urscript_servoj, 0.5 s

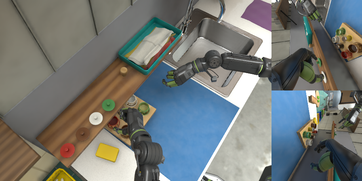R joints 84 57 -82 86 113 -38 -94, 632 -244 175, 75 3 -66, -4 100 0, 43, tips 15 18 125, 24 75 125, 6 76 125, -10 40 66, -21 39 60. L joints 98 36 -82 93 62 -51 -25, 644 98 290, 76 22 -61, -28 96 1, 37, tips 15 -11 124, 16 -82 126, 6 -44 74, -10 -40 66, -21 -39 60. Torso joints 479. Base. Camera 427 283 1038, 29 -38 -88, -79 -61 0
servoj([1.4654, 0.9933, -1.4375, 1.4941, 1.9685, -0.6695, -1.6343]) # right
rq_move(142) # right
set_thumb([0.015, 0.018, 0.125]) # right
set_index([0.024, 0.075, 0.125]) # right
set_middle([0.006, 0.076, 0.125]) # right
set_ring([-0.010, 0.040, 0.066]) # right
set_little([-0.021, 0.039, 0.060]) # right
servoj([1.7026, 0.6364, -1.4367, 1.6318, 1.0781, -0.8839, -0.4362]) # left
rq_move(156) # left
set_thumb([0.015, -0.011, 0.124]) # left
set_index([0.016, -0.082, 0.126]) # left
set_middle([0.006, -0.044, 0.074]) # left
set_ring([-0.010, -0.040, 0.066]) # left
set_little([-0.021, -0.039, 0.060]) # left
set_torso([0.479])
set_base([0.000, 0.000, 0.0000])

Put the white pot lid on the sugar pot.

rq_move(141) # right
set_ring([-0.010, 0.040, 0.065]) # right
servoj([1.6816, 0.6201, -1.4256, 1.4589, 1.1855, -0.8142, -0.6275]) # left
rq_move(184) # left
set_thumb([0.015, -0.018, 0.124]) # left
set_index([0.016, -0.075, 0.126]) # left
set_middle([0.006, -0.044, 0.073]) # left
set_ring([-0.010, -0.041, 0.066]) # left
set_base([0.000, 0.000, -0.0002])
